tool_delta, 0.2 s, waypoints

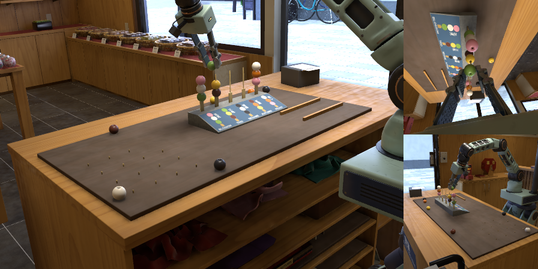R 17 260 1337, 26 88 41, -84 0 55, 28. Base. Camera 468, -2 35 94, 100 5 0

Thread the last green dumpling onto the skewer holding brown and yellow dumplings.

R493501506500500500494 B500500500
